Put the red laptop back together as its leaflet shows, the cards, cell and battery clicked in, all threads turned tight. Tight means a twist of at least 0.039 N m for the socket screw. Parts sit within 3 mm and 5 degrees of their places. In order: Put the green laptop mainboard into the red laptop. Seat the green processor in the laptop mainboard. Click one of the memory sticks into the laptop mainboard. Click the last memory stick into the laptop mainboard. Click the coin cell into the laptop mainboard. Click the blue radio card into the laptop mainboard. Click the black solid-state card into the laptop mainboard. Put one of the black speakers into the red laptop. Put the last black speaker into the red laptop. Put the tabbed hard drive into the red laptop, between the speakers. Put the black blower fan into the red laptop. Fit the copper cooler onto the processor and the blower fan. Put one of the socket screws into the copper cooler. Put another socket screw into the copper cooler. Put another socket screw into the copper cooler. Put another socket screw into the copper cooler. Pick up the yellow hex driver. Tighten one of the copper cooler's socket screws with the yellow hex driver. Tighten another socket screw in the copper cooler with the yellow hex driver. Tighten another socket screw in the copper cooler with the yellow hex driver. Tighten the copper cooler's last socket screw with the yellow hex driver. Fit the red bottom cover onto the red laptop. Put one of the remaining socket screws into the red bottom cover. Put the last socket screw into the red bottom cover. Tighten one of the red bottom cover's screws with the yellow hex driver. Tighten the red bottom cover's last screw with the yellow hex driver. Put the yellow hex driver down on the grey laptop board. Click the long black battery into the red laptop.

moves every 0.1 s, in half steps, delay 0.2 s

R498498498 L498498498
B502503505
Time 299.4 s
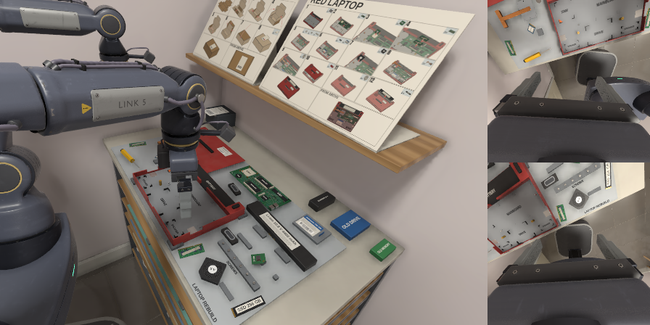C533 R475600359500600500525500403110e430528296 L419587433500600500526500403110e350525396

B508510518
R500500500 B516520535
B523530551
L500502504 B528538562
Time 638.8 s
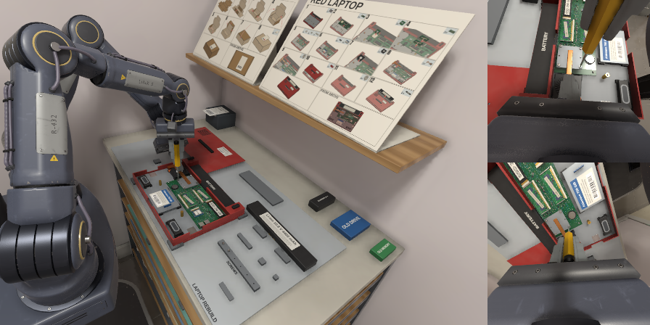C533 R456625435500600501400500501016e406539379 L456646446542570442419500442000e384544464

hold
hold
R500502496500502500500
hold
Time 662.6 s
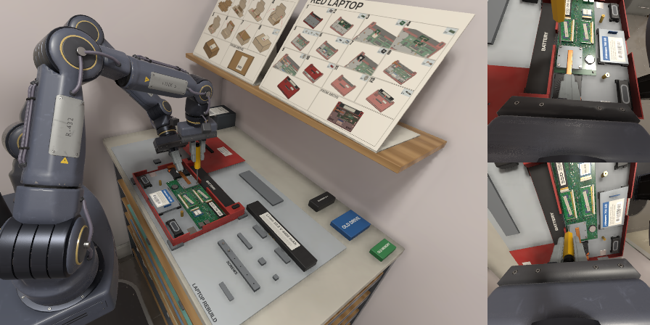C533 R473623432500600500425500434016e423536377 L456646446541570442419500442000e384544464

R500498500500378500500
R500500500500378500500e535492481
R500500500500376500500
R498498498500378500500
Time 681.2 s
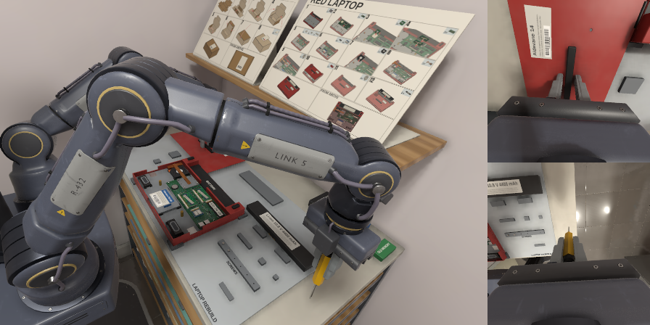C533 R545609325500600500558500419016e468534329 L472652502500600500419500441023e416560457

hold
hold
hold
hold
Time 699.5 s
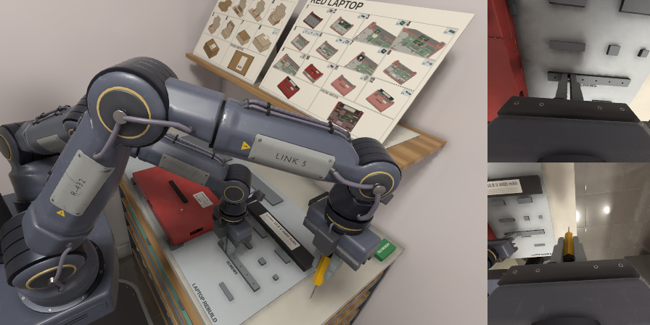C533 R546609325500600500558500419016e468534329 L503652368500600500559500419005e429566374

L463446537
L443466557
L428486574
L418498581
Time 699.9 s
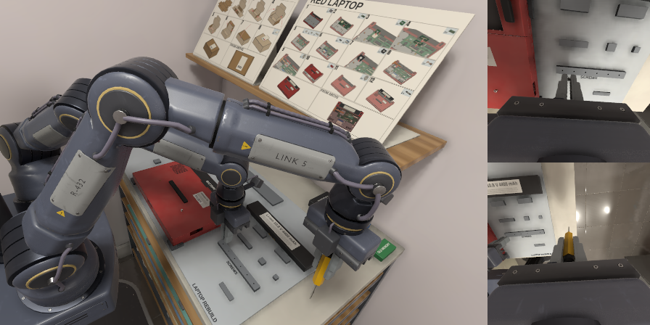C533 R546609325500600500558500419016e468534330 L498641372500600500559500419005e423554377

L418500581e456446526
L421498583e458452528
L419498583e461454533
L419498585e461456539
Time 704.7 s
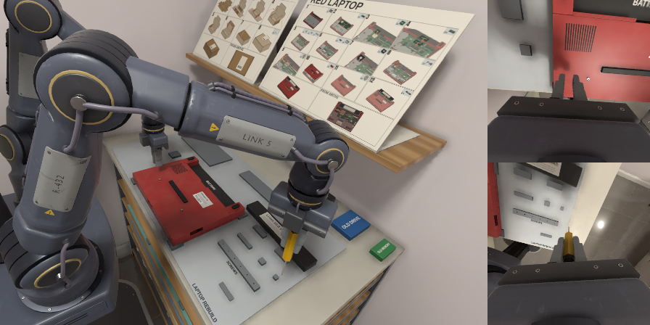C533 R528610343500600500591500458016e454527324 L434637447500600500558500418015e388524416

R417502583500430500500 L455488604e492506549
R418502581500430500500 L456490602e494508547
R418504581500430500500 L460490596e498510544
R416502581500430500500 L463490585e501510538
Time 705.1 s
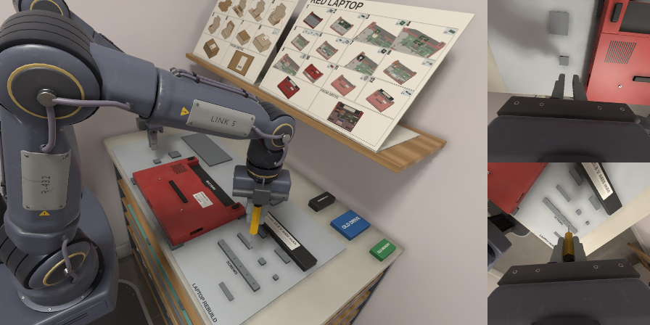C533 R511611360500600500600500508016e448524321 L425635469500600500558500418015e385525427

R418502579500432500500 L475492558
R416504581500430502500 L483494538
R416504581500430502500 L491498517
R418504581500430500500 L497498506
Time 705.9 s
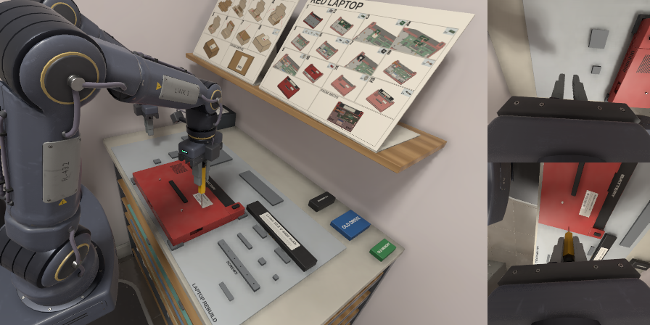C533 R477613394500600499545501590016e445523330 L418633486500600500558500418015e385527433

R420504579502430500500
R418504581500430500500
R418502581500432500500
R420504579500432500500
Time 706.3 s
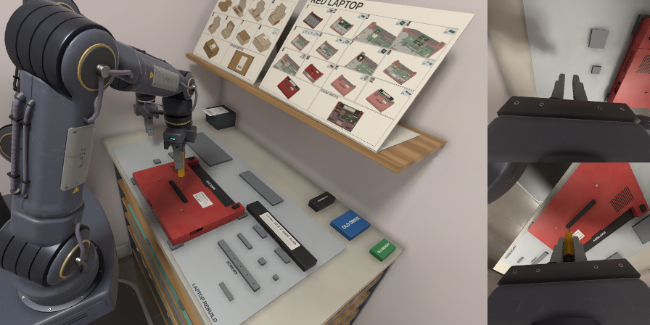C533 R460614411500600500494500600016e445525342 L418633486500600500558500418015e385527433

R426508570502438500500e489516565
R439514559502448502500e489516557
R463522535502468502500e495512541
R485528511500488500500e502508524
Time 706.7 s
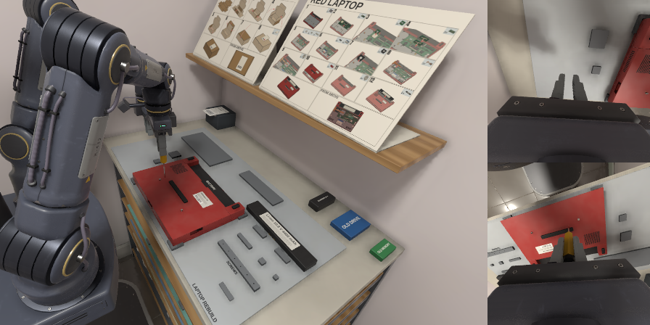C533 R444615427500600500450501587016e443528356 L418633486500600500558500418015e385527433

R498518498
R502506498
hold
hold
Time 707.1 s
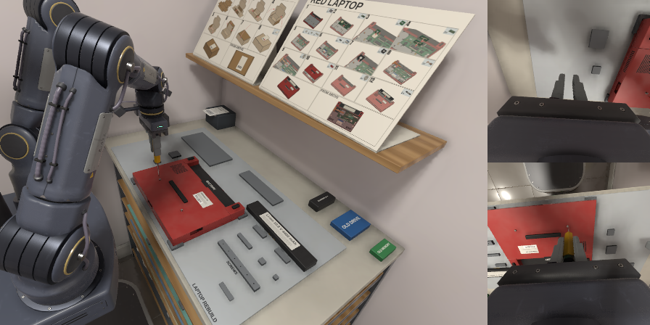C533 R440620430500600500442500581016e444529359 L418633486500600500558500418015e386526433

R500498496
hold
L500498496
L501498494
hold
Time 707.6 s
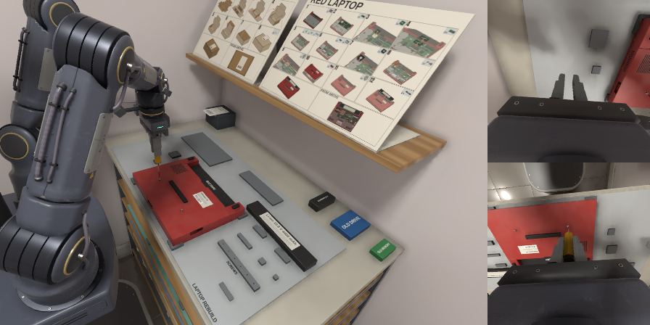C533 R441620430500600500442500581016e444529359 L418633486500600500558500418015e386526433

hold
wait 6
R500504496
R500510496
R500512496
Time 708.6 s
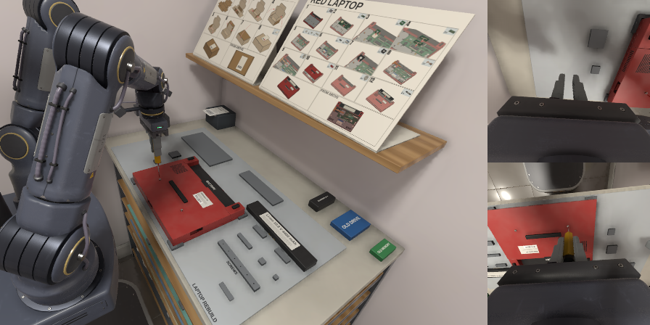C533 R441620430500600500442500582016e444529359 L418633486500600500558500418015e386526433

R500510496
R500508496
hold
hold
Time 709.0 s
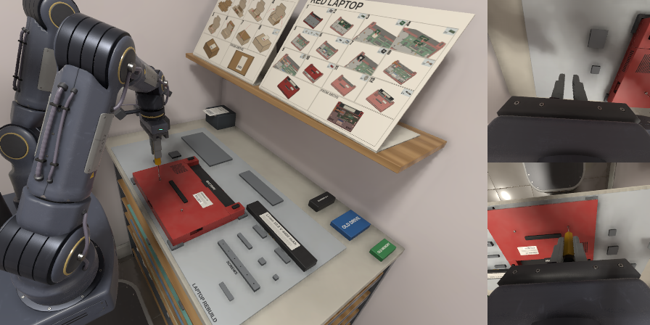C533 R441621430500600500442500582016e444529359 L418633486500600500558500418015e386526433

R502504498
R502502496500502500500
R502502496500522500500
R500502496500536500500
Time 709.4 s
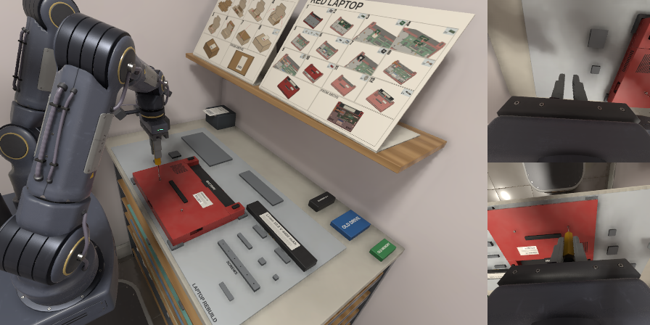C533 R441621430500600500442500582016e444529359 L418633486500600500558500419015e386526433

R500504498500510498500
R500506498500474498500
R500508498500472500500
R500508496500486500500
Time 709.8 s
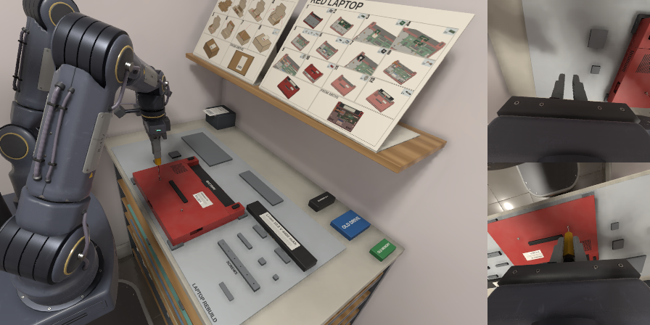C533 R441621430500600500450500587016e444529359 L418633486500600500558500418015e386526433

hold
hold
R502504498
R502502500500506500500
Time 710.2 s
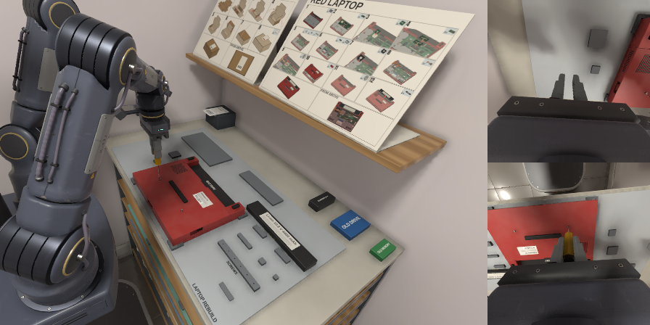C533 R441621430500600500442500581016e444529359 L418633486500600500558500418015e386526433

R500502500500530500500
R498502500502558498500
R496502498502580498500
R496502498502580500500e470494504
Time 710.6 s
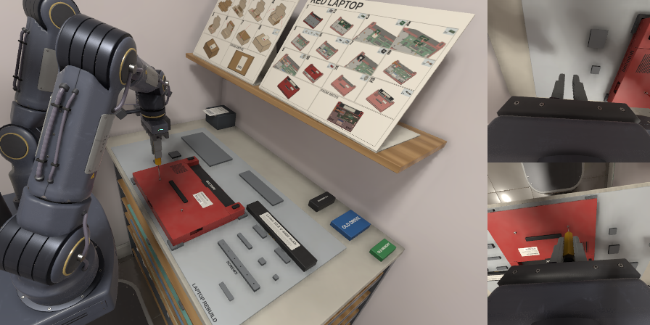C533 R441621430500600500453500588016e443529359 L418633486500600500558500418015e386526433

R498502496500520500500
R498502494500450500500
R501502494500404500500
R503502494498402502500
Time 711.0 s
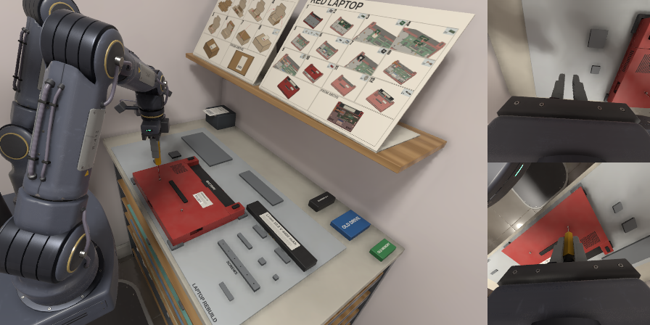C533 R440621430501600500480500598016e441529359 L418633486500600500558500418015e386526433

R504502496498448500500
R502502498500498500500
R500504498500516498500
R498506498
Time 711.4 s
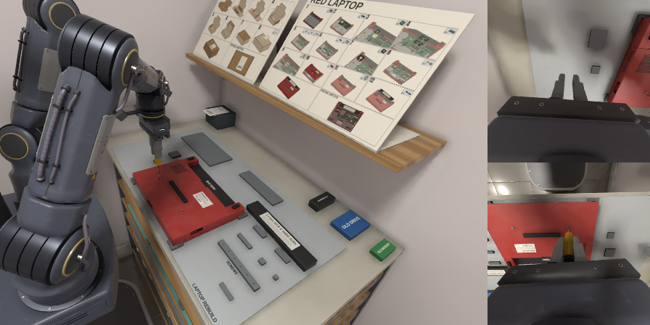C533 R441621430500600500437500578016e445530359 L418633486500600500558500418015e385526433

hold
R500508498
hold
hold
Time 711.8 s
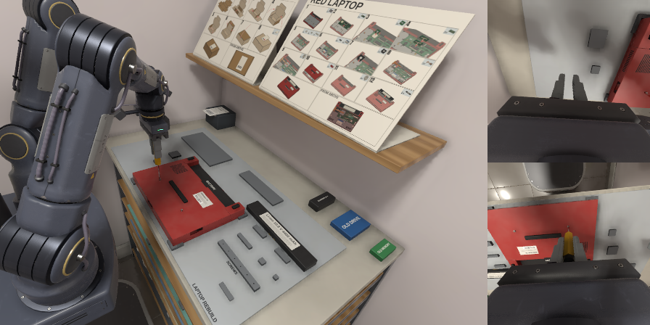C533 R441621430501600500442500581016e444529359 L418633486500600500558500418015e386526433

R500504498
R502502500500504500500
R500502500500530500500
R498502500502558500500e478496504
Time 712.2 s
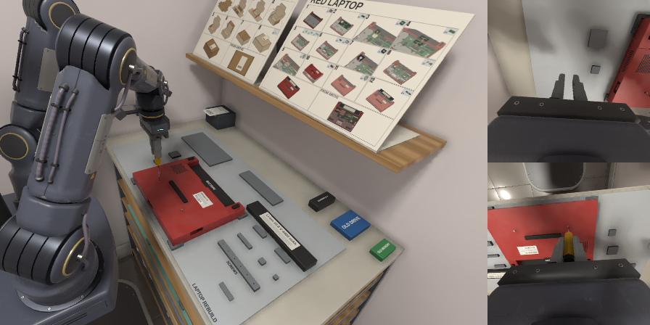C533 R441621430500600500442500581016e445530359 L418633486500600500558500418015e386526433

R496502498502580500500
R496502496502578500500
R498502494500520500500
R499502494500450500500
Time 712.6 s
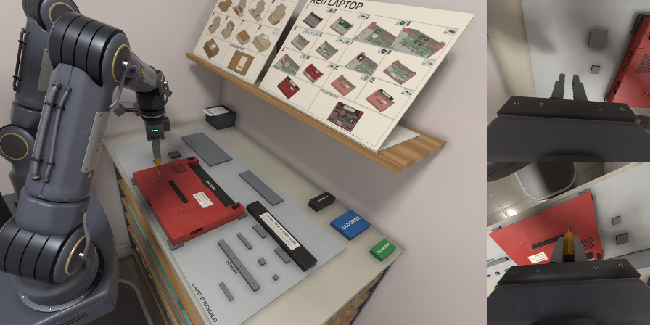C533 R441621430500600500481500598016e440529359 L418633486500600500558500418015e385527433

R501502494498406502500
R503502494498402500500e528508500
R504502496500448500500
R500502500500500500500
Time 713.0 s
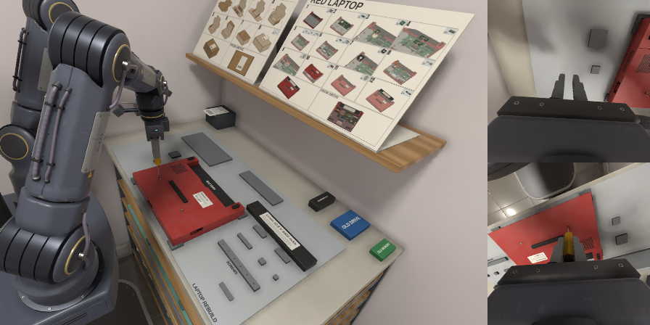C533 R441621430500600500447500585016e445530359 L418633486500600500558500418015e385527433

R498502500500516500500
hold
R498502498
hold
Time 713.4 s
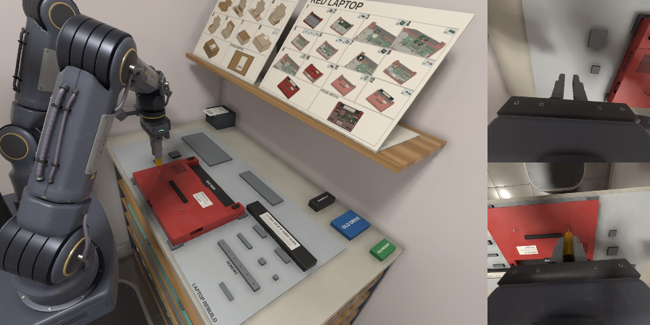C533 R441622430500600500442501581016e444530359 L418633486500600500558500418015e385526433

hold
R498502498502548500500
R498502500502598500500
R498502500502622500500
R500502500500620502500e461494509
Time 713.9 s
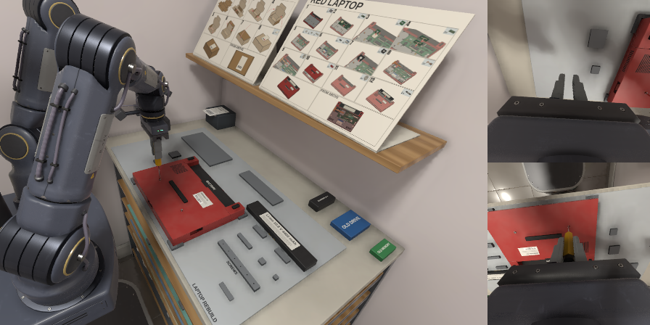C533 R441622430500600500461500592016e442529359 L418633486500600500558500418015e385526433

R500502500502624502500
R500502500502622500500
R500502500500622500500
R500502500500622500500
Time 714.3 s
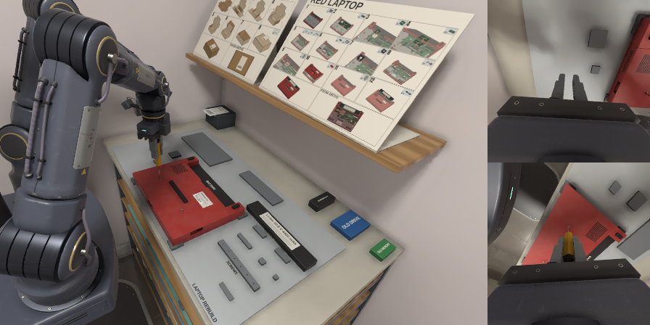C533 R441622430500600500545500589016e434528361 L418633486500600500558500418015e386526433

R500502500502624500500e457500512
R500502498502622500500
R502502498502622500500
R502502498502622500500
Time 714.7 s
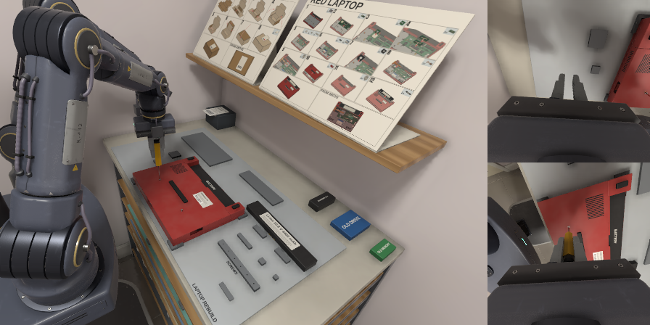C533 R441622431500600500597500522016e426528362 L418633486500600500558500418015e386526433

R502502498500622500500e453506514
R502502498500620500500
R500502496502622500500
R500502496502622498500
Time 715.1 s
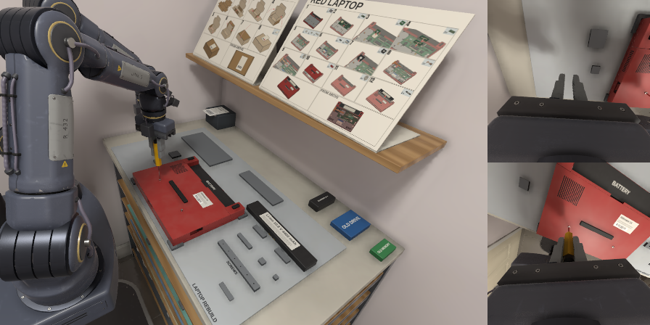C533 R442622431500600500580500440016e417529365 L418633486500600500558500418015e386526433

R500502496502622500500e447516516
R500502496500622500500
R500502496500624500500
R498502496500622498500
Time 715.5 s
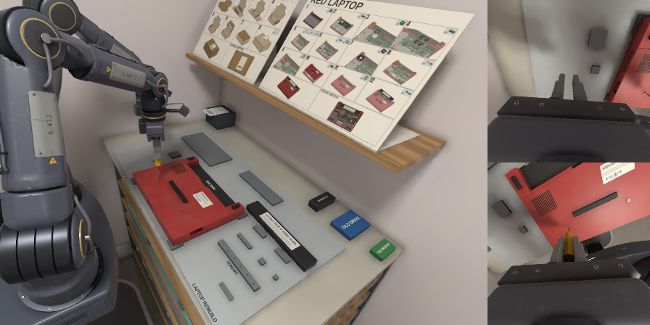C533 R442622430500600500506500400016e407531368 L418633486500600500558500418015e386527433

R498502496502622498500
R498502496502624500500e448530522
R498502496502622500500
R498502496500622500500
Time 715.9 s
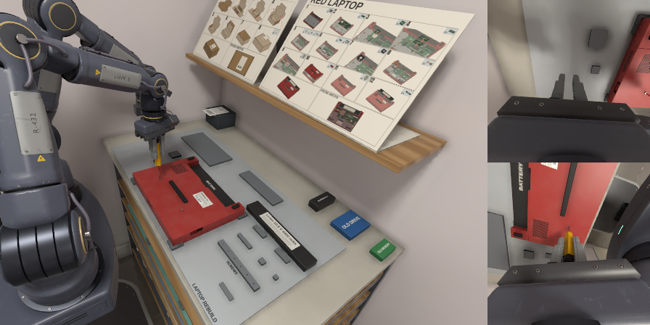C533 R442622430500600500427500431016e397536371 L418633486500600500558500418015e385527433

R498502498500624500500
R498502498500616500500
R498500498500574498500
R498500498500526498500
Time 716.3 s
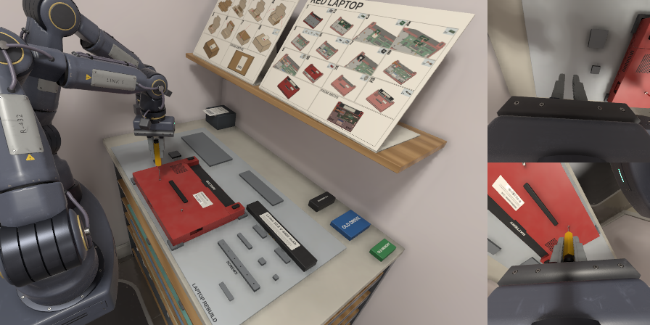C533 R441622430499600500401499511016e389543375 L418633486500600500558500418015e386527433

R500496496502484500500
R502494496502452500500e511486491
R502492498500418500500
R500494498500392500500
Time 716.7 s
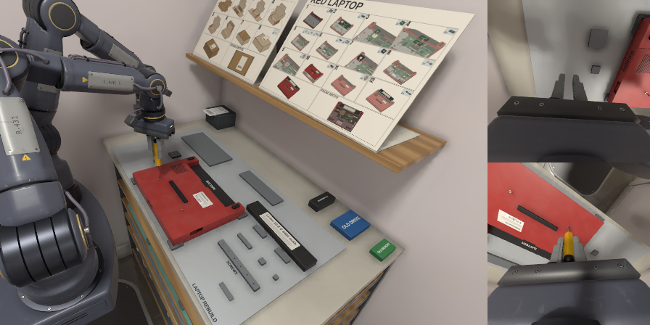C533 R441622430500600500403500522016e388542375 L418633486500600500558500418015e386526433

R502496498500378500500
R502498498500378500500
R500498500500378500500e545476482
R500498500500374500500
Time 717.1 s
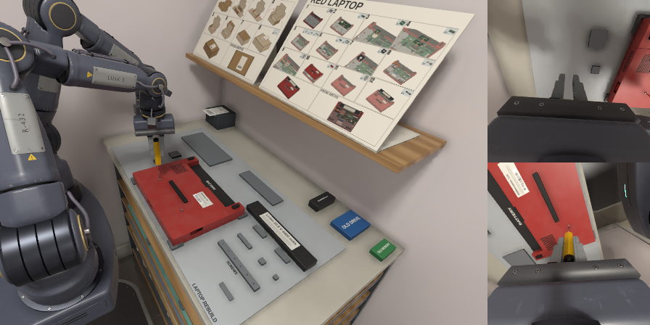C533 R442621430500600500414500449016e397535370 L418633486500600500558500418015e386526433

R500498498500374500500
R500498498500378500500
R500498500500378500500e545484486
R500498500500374500500
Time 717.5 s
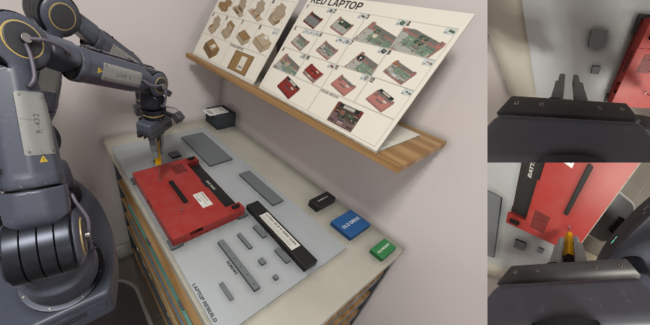C533 R442621430500600500486500401016e408531367 L418633486500600500558500418015e385527433

R498498500500376500500
R498498498500376500500
R498498498500376500500e541494491
R498498498500378500500
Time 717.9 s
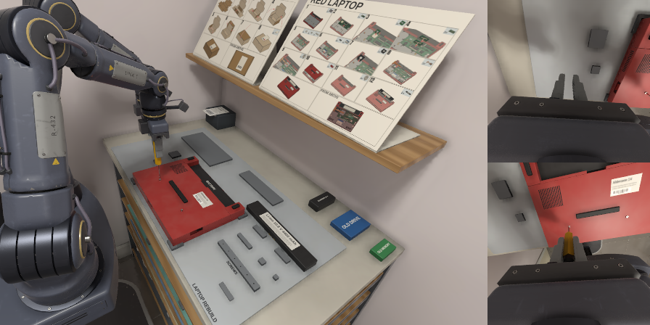C533 R442621431500600500569500428016e418528364 L418633486500600500558500418015e385527433

R498498498500376500500
R498498498500376500500
R498500496500376500500
R496498496500376500500e535500491
